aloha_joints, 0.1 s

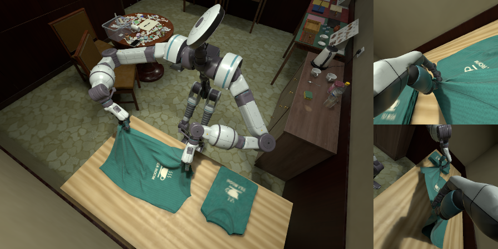R joints 84 66 -56 112 105 -72 -52, 619 -258 1064, 13 -1 -99, 1 100 -1, 0, tips 12 53 150, 28 66 153, 5 74 155. L joints 61 52 -53 134 20 -96 78, 608 201 951, 13 1 -99, -95 -30 -13, 0, tips 19 -52 151, 38 -63 153, 5 -70 154. Torso joints 487. Base. Camera 986 370 2012, -51 -24 -83, -49 87 5
[1.069, 0.911, -0.929, 2.334, 0.342, -1.678, 1.362, 0.00, 0.019, -0.052, 0.151, 0.038, -0.063, 0.153, 0.005, -0.070, 0.154, 1.466, 1.149, -0.980, 1.952, 1.838, -1.253, -0.902, 0.00, 0.012, 0.053, 0.150, 0.028, 0.066, 0.153, 0.005, 0.074, 0.155, 0.487, 0.000, 0.000, 0.000]

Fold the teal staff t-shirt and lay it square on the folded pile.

[1.100, 0.913, -0.904, 2.347, 0.376, -1.684, 1.329, 0.00, 0.026, -0.086, 0.135, 0.029, -0.047, 0.144, 0.007, -0.057, 0.148, 1.490, 1.156, -0.959, 1.957, 1.847, -1.275, -0.892, 0.00, 0.026, 0.083, 0.135, 0.029, 0.046, 0.143, 0.007, 0.058, 0.148, 0.487, 0.000, 0.000, 0.000]
